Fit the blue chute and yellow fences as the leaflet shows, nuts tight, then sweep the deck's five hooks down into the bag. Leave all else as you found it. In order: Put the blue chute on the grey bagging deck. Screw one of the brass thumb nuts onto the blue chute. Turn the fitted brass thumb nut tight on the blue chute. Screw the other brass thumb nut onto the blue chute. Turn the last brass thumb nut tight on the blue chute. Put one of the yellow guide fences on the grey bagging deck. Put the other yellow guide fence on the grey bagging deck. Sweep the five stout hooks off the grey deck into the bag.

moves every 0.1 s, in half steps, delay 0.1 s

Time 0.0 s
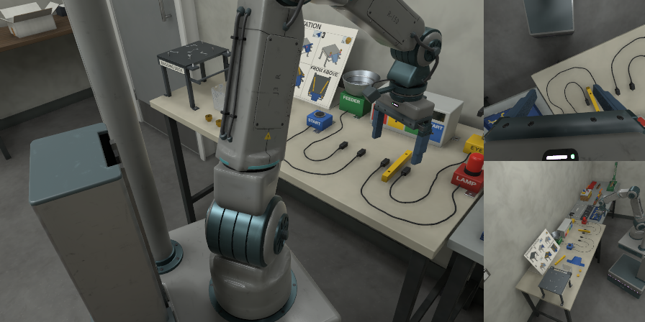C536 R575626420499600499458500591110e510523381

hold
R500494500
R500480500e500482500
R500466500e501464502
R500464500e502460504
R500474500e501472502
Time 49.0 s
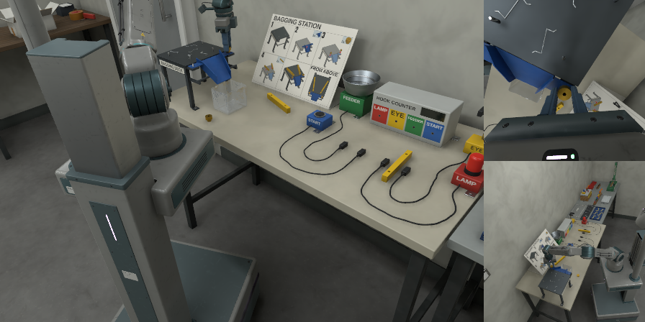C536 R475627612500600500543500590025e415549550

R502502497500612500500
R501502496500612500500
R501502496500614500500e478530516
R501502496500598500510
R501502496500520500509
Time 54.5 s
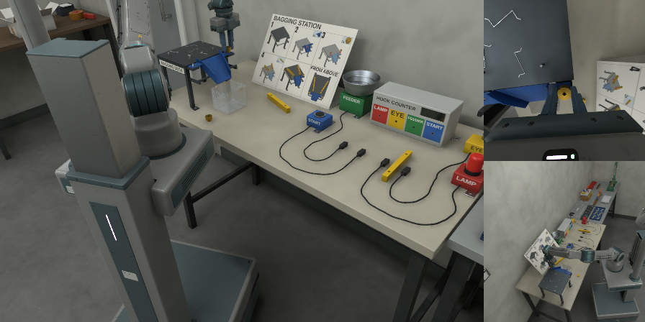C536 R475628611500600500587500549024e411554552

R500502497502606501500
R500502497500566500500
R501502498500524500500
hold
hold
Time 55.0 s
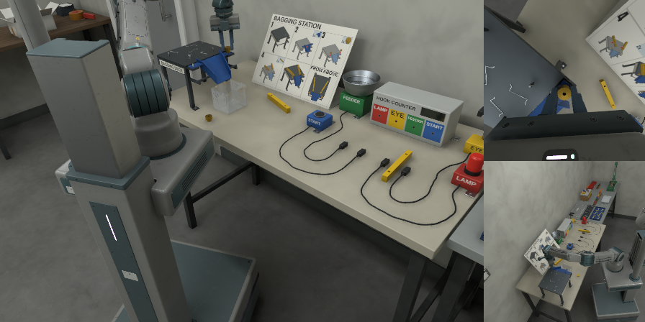C536 R475628611500600500600500500024e409558554

R500502497500454500510
R500502497500408500500e513478489
R500500500500388500500
R499500502498388499500
R502498501501388498500e518474486
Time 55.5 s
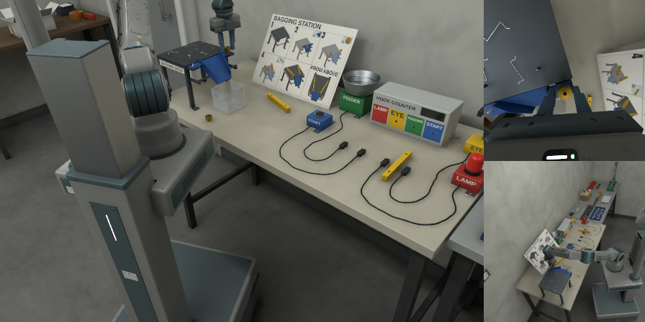C536 R475628611500600500574500568034e412552552

R500498500501388498500
R500500500498388499500
R502500501498388499500
R500498500500386500500e523478485
R501498498500388500500
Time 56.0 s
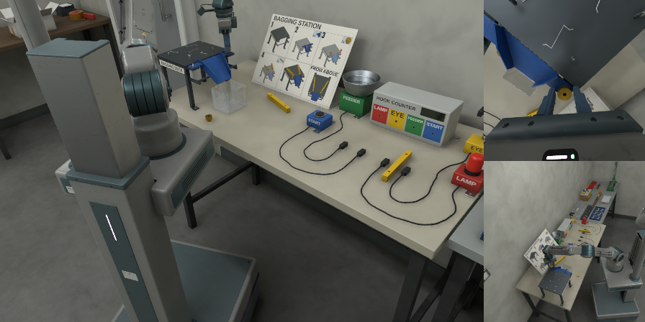C536 R475628611500600500478500598034e418546548

R500500500498388499500
R502500501498388499500
R500500500500388500500e525482486
R500498500500388500500
R498500499498388499500
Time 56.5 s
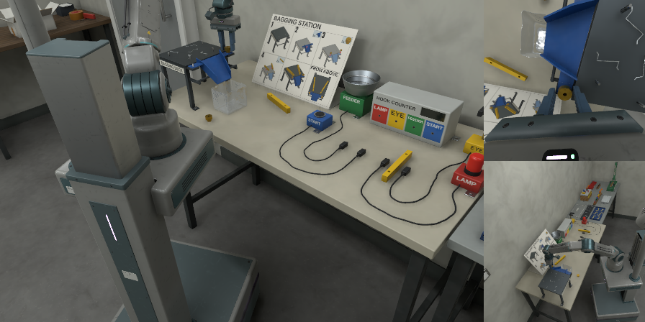C536 R475628611500600500405500530034e426541544

R501498498501388498500
R501500498501388498500e524488488
R500498500498388499500
R499500502498388499500
R500500500500388500500
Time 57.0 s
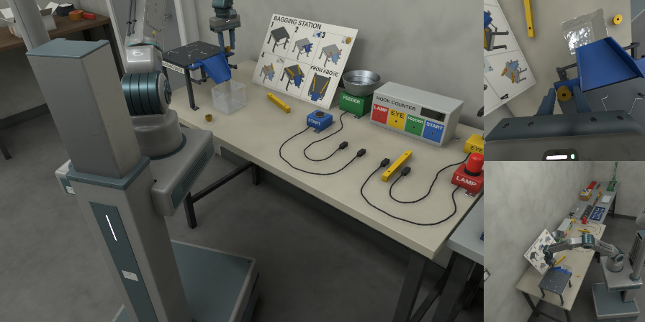C536 R475628611500600500419500441034e431538541

R501500498500388500500
R500500500500388497500e523494489
R500500500500388497500
R500498500500388500500
R503498500500388500500
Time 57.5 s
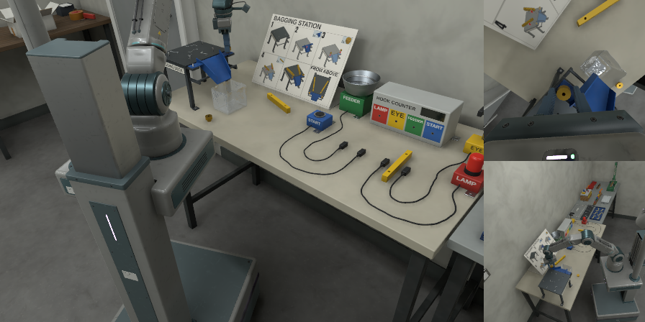C536 R475628611501600500511500401034e439536538

R501500498500402500466e519496494
R498500499500480500500
R500500497500564500500
R500500497500606500500
R500500497499614502500
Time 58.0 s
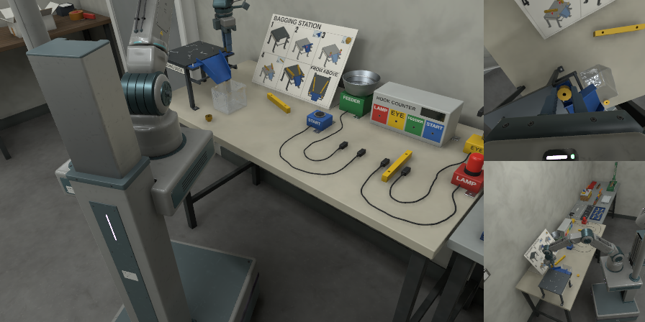C536 R475628612501600500529500404026e441535537

R500500497500616503500
R500502497502616501500e468508514
R500502497500614500500
R500502497500614500500
R501502498502616501500
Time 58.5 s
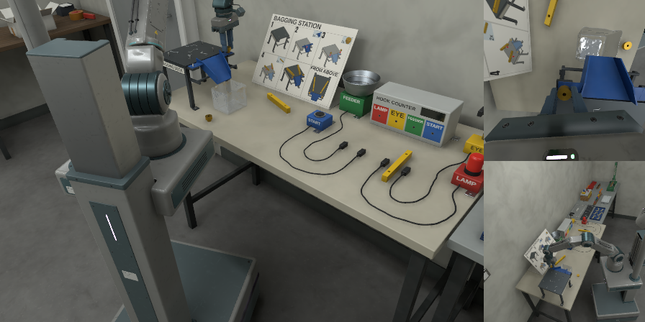C536 R475628611500600500432500427026e434537540

R501502498502616501500e469512515
R501502498499614502500
R501502498499614502500
R501502498502614501500
R501502498502614501500e468518516
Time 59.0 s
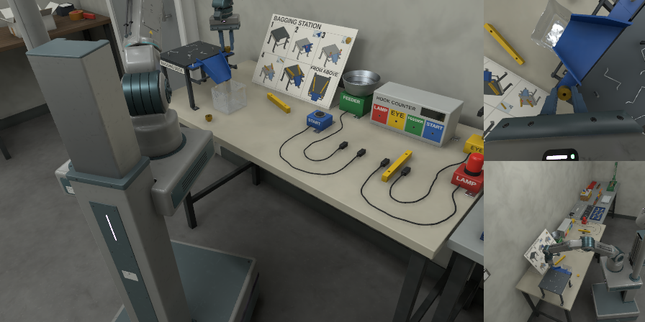C536 R475628611501600500405500533026e426541543

R501502498500614503500
R501502498499616502500
R501502498499614502500
R501502498502614501500e471524516
R501502498502614501500
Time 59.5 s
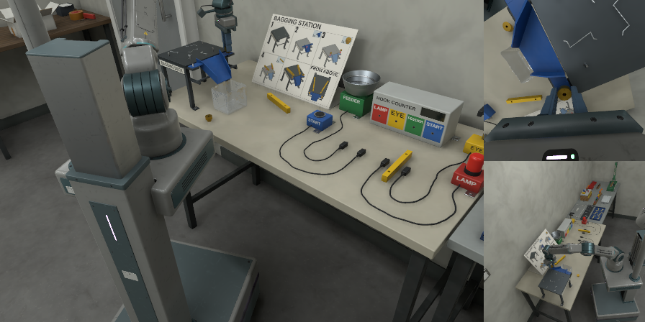C536 R475628611500600500481500598026e418546548

R501502498500614500500
R502502497500614500500e473526517
R502502497500610500500
R500500500500482500500
hold
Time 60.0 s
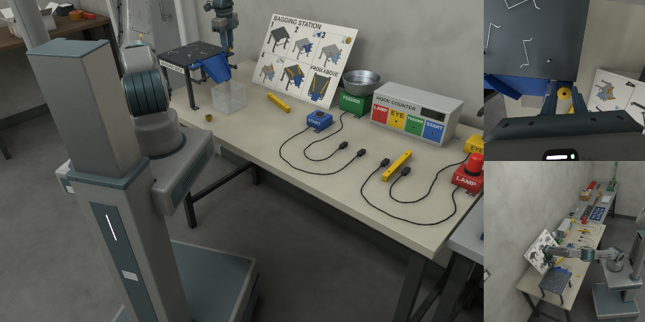C536 R475628611501600500558500581026e413551551

hold
hold
hold
R497500500500512500500
R497500500500524500500
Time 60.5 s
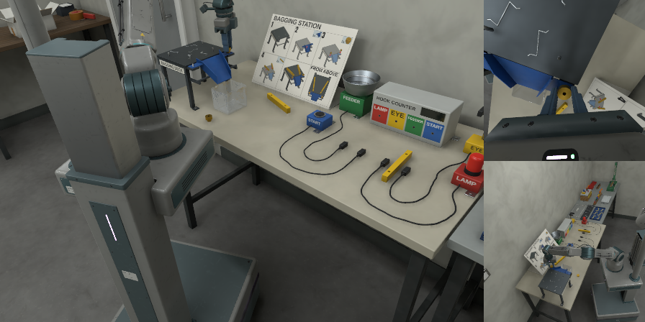C536 R475628611500600500535500594025e415549550

R500500500500530500500
R500500500502530501500
R500500500502530501500
R500500500502530501500
R500500500500532500500
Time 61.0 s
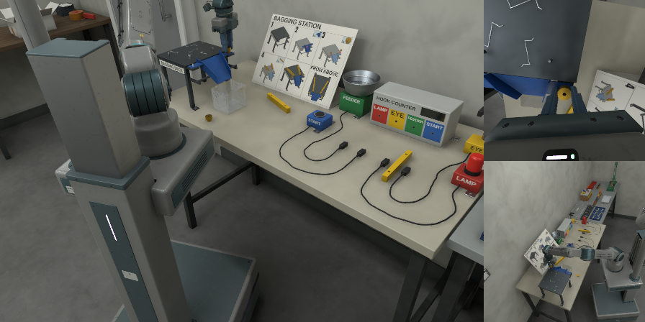C536 R475628612500600500558500581024e414551551

R500500500500530500500e489512505
R500500500500524500500
R500500500500516500500
R500500500500496500500
hold
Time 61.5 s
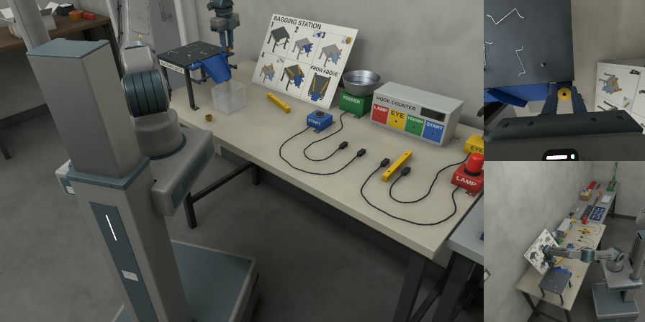C536 R475628612500600500572500570024e412553552

hold
hold
hold
R500500500500498500512
hold
hold
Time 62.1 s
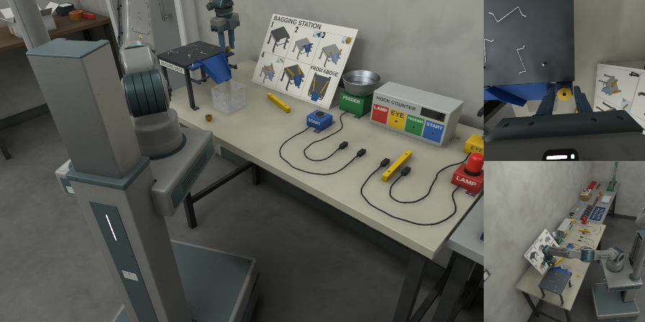C536 R475628612500600500570500571036e413552552

hold
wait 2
R500474500
R500450497500496500500
R496440482500480500500
R489448467500462500500
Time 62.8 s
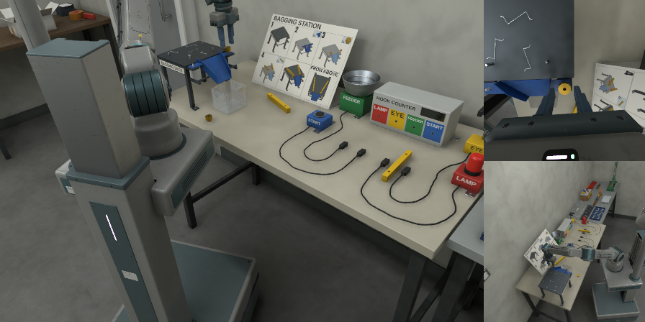C536 R474620610500600500566500575036e413548548

R483468453500444500500
R480490443500432500500e482450450
R479502440500428500500
R479504440498428499503
R478504439498426499500
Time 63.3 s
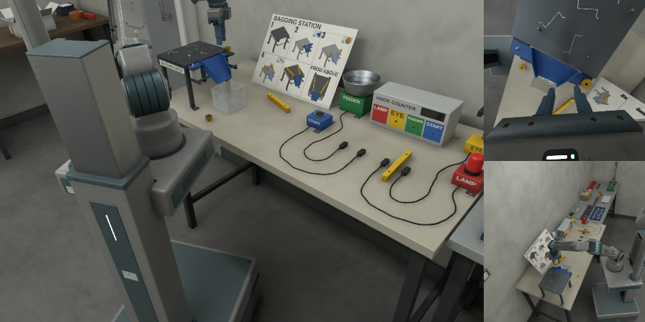C536 R469616596500600500511500599037e410534535

R478502439500426500500
R478502439500426500500
R479502440500426500500e510458435
R479502440498426499500
R479502440498426499500
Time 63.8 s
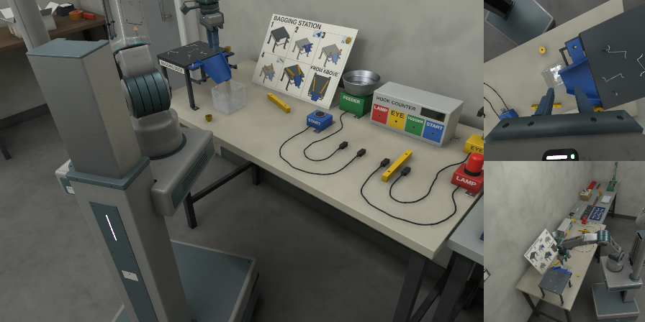C536 R464617581500600501451499587039e412524520

R478502439500426500500
R478504439500426500503
R478512439498428499500
R479526440498428499500
R480558446500432500500
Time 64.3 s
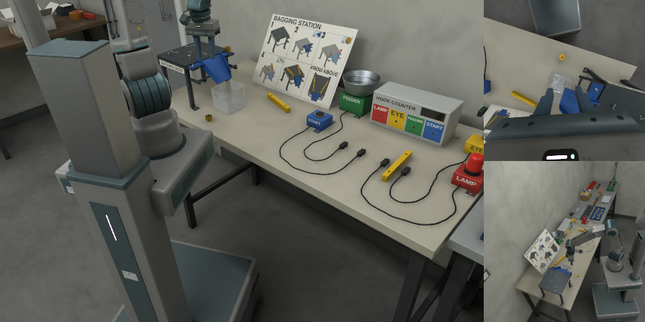C536 R457620563500600500404500529042e421514498

R484590454500442500500
R488612469498460499500
R495622484498478499500e482534596
R499620494e492544606
R501610498500498500500e511546597
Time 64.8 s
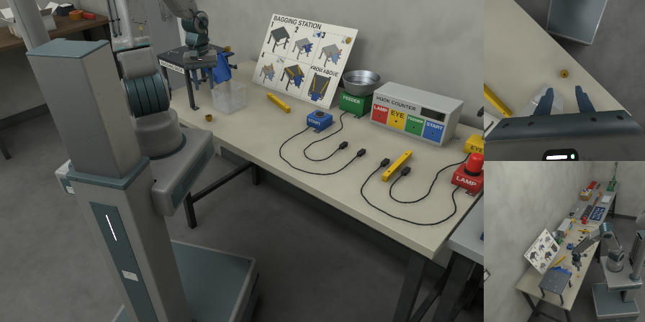C536 R454646556500600500400500497042e420517509

R501580498e518536570
R500550500e517524542
R498528499e512514521
R500514500e507508510
Re502502504
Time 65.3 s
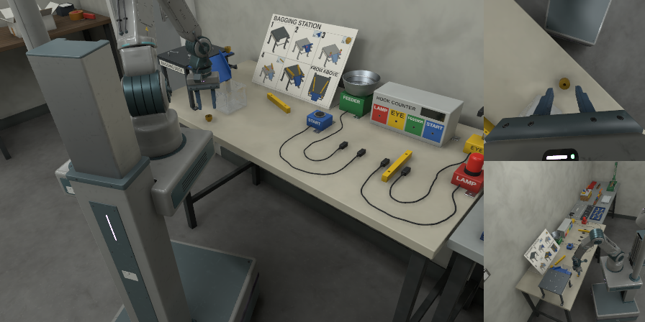C536 R454662555500600500400500497042e423526526

R500500500
R500500500
hold
R500502500
R500516500
R500530500
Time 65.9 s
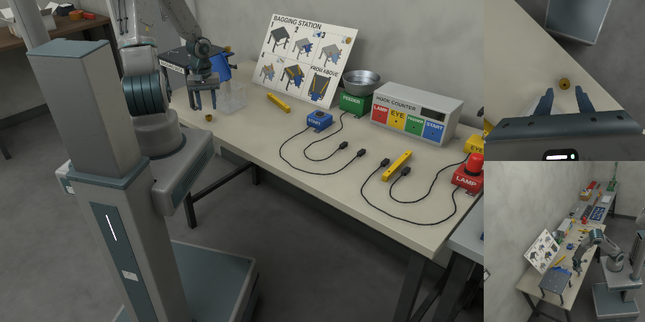C536 R454663556500600500400500497042e423527527

R500538503
R499538502
R500534500
R500526500
R500514500
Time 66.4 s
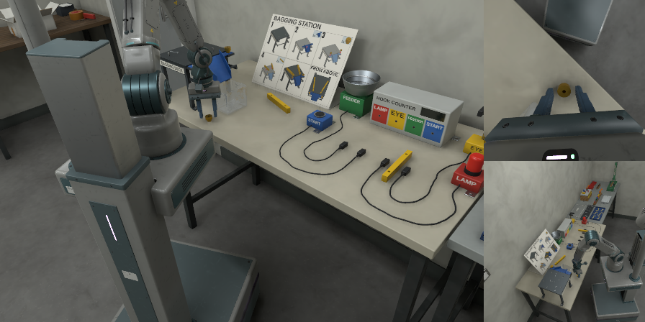C536 R454672556500600500400500497042e429532534

hold
hold
R500500500500500500460
R500500500500500500460
R500500500500500500463
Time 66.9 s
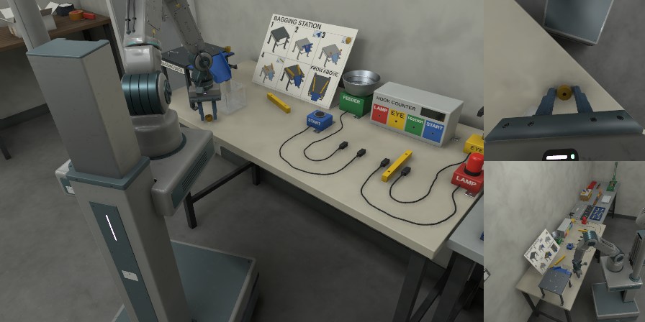C536 R454674556500600500400500497024e430533535

hold
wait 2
R500474500
R500446500
R500414497
R500392497
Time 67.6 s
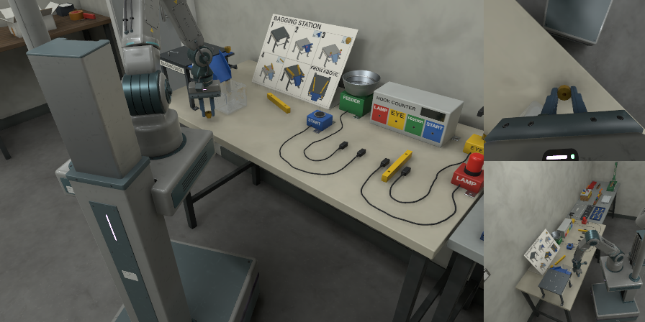C536 R454668556500600500400500497024e427529531

R498378499e461444397
R498372499500500500500e478448387
R499370502500494500500
R498372506500482500500
R495386514498462499500
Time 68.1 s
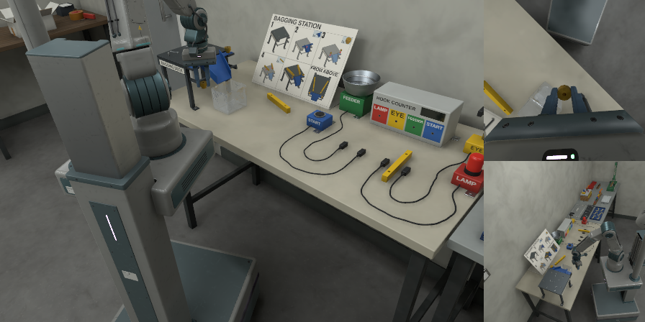C536 R454636556500600501400500495024e420515503

R490406520498444499500
R488442526498432499500
R487472528500426500500
R486494529501424498500
R487500528501426498500
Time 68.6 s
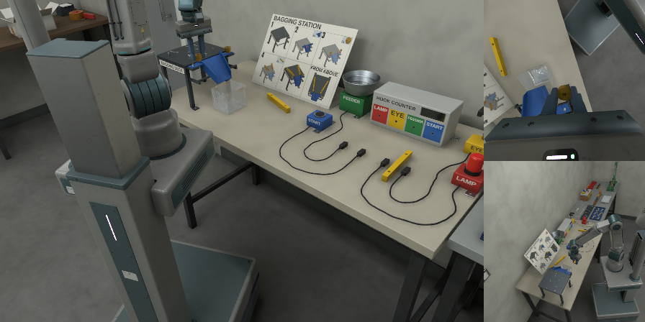C536 R451616561500600500415500447024e425512490

R486502527501426498500
R486502527500426500500
R487502528500426500500
R487504528500426500500
R486504527501426498500e488506523
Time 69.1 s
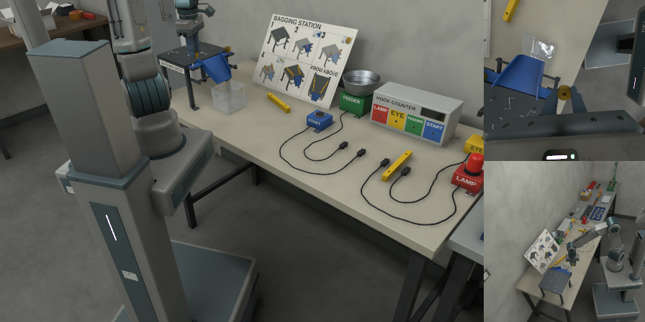C536 R448616568500600500469500405024e423513496

R487502525501426498500
R486502527501426498500
R488502526500426500500
R490502525500430500500
R489502522500436500500
